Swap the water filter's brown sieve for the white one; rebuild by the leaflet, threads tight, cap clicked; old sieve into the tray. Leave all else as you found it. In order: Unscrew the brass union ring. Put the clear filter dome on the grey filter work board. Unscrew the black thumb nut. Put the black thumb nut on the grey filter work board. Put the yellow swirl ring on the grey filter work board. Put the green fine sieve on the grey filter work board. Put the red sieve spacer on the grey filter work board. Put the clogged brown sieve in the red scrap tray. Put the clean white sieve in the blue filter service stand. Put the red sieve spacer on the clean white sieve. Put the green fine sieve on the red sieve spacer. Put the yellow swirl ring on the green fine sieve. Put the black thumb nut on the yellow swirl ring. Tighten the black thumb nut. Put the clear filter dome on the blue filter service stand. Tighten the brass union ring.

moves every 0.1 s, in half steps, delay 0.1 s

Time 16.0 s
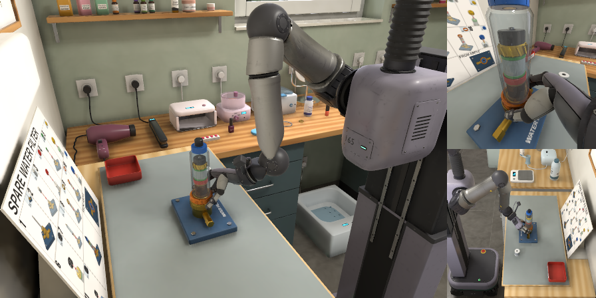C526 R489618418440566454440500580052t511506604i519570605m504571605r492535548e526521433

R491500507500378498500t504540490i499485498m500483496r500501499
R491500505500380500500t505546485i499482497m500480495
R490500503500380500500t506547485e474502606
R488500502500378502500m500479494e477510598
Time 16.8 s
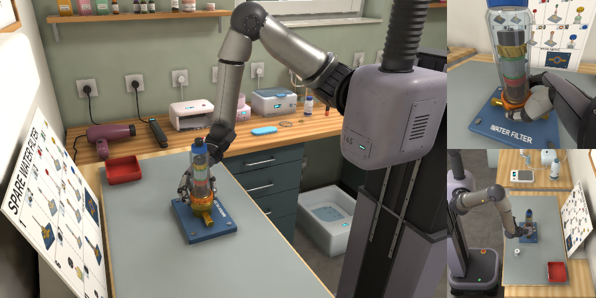C526 R488618418533565432410499456051t512507604i519570605m505570605r492536547e517522459

R487500492504368501500t503526496i500492500m501489499
R489500490504368501500t502523497i500494500m501491499
R491500489504366499500
R496500487504368499500t501528495i499491499m500489497
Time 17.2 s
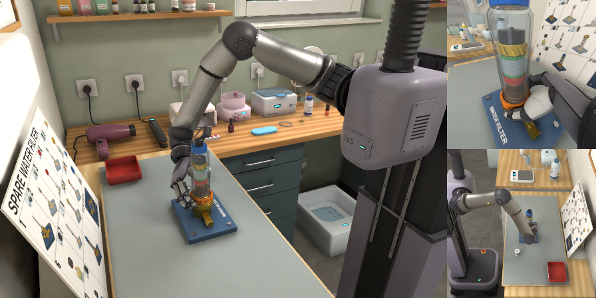C526 R488618418565567463451499413052t514506605i520570606m506571606r492536547e513531454

R498498486502368498500t502537491i499485498m499483496
R500498486502380500500t503544486i498480497m499478494
R502498486502394500500t503544485i498479496
R503498490502426500500t503545484i498478496m499476493
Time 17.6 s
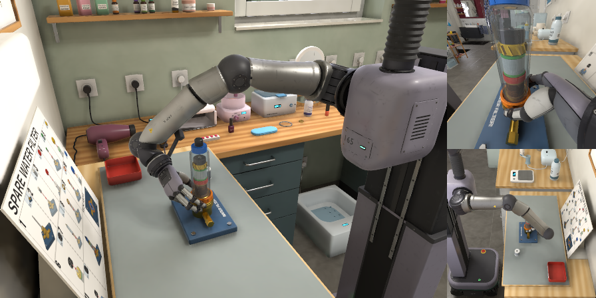C526 R488619417572567517522500403050t514509605i520571606m506572605r492536547e510552441

R503498494502456500500
R501498496t502542486i498479497m498477494
R500498498500492500500t501537489i498482497m499480495
Rt501530493i499486499m499483497
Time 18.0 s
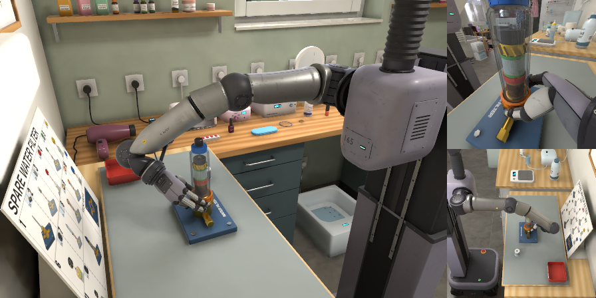C526 R488618417568567530540501408050t513509605i520571605m506572605r492536547e510557439

Rt500525495i499489499m499486497
Rt500519497i500491499m499489498
R500500498500502500500t500508500i500496500m500495500
R500500498500508500500t500499500i499500500m501500500
R498500502500528500500t500498500i499501500m500501500
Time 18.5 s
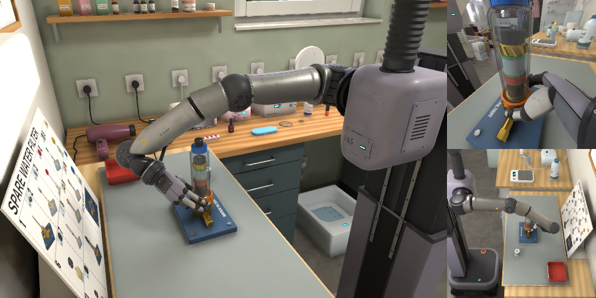C526 R488618417568567530540500408053t513507605i520572605m506573606r492536547e510558439

R497498506500552500500t500498500i499503500m500503500
R499498510500584500500t500497500i500504500m500503500e498410548
R500498512500614500500t500488499i500511500m500510500r500499503
R504496515500634500500t500490499i500509500r500499504
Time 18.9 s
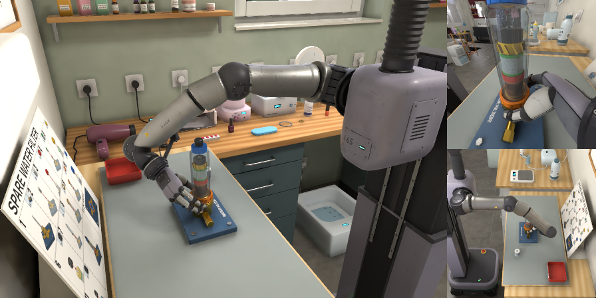C526 R487619417574567510513500401059t513504605i519576605m506576606r492536547e510552442

R508496515500646500500t500493500m499505500r500499504
R512496516500650500500t500499500i500499500m499499499r500499505
R516498514500652498500i501497500r500499504
R521500513502644498500t500502500r500499504e544416597
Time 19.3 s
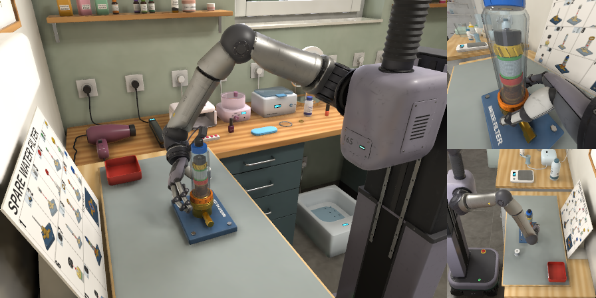C526 R486618417559567455440498420074t513496604i519583605m505582605r492534553e513532453

R523500511503632494500r500500502e538436578
R525502507503622492500e528458532
R526502503503616492500e519472476
R522504503503616494500e513482431
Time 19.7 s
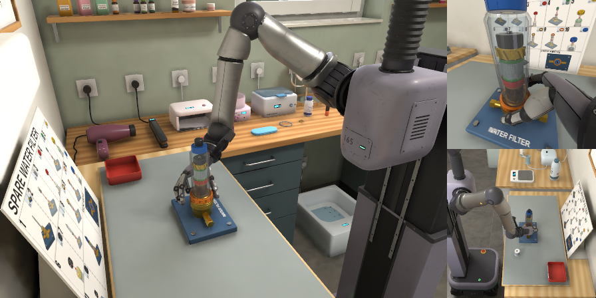C526 R487618418516565426402499478071t513497604i520581605m505581605r492534555e518521465

R518506504504618497500
R516504504504620499500
R514504504504622501500
R514502500504624501500
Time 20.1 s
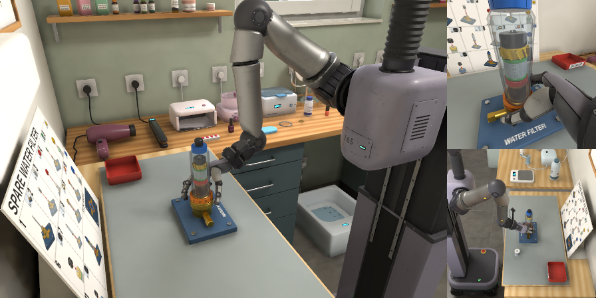C526 R488618417472566430408502538071t513497604i520581605m505581605r492534555e521518454

R515502494504626501500
R513502490502634500500
R514502484500642500500
R513502481500648500500
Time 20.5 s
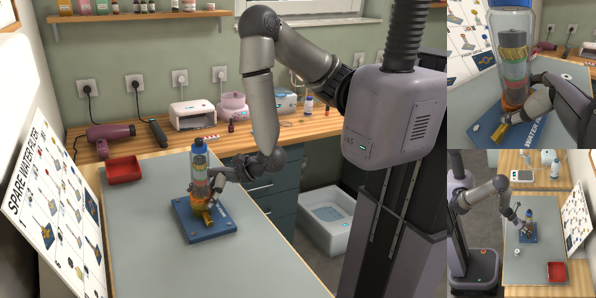C526 R488618418431566469459500591071t513497604i520581605m505581605r492534555e522523437

R513502478498652498500
R511502479498638498500
R509502481498618498500
R506500489500582498500
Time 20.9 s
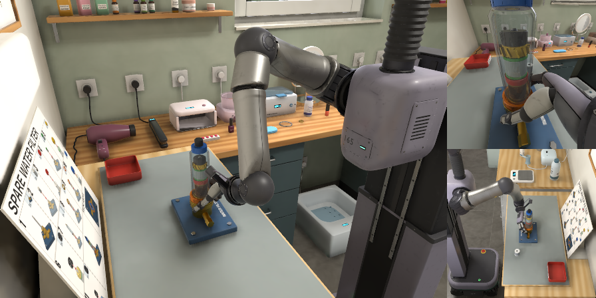C526 R489618417427566518525501597071t513497604i520581605m505581605r492534555e520532431

R503500492500548498500
hold
hold
R502498500
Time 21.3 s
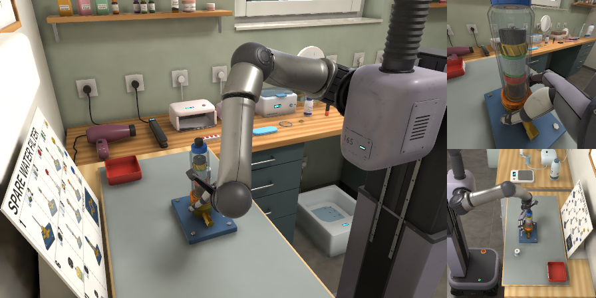C526 R489619417436567538551500586071t513497604i520581605m505581605r492534555e518539429

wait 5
R502498502
hold
hold
hold
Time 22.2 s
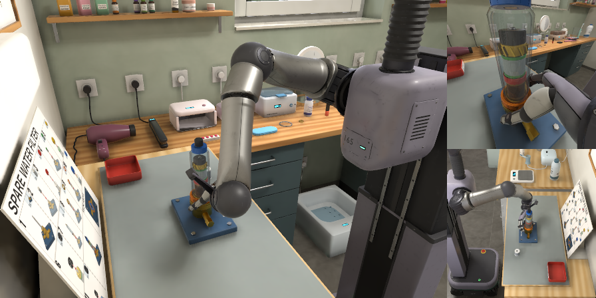C526 R489618417436567538551500586071t513497604i520581605m505581605r492534555e518539429

hold
R502500498500498500500t499507500i500494500m500493500
R502500498500496500500t499513500i500488500m500487500
R502500498500490500500t500513500i500488500
R504498499500484500500t500502500i500499500m500499500
R504498503500466500500t500508500i499498500m500497500r500500499
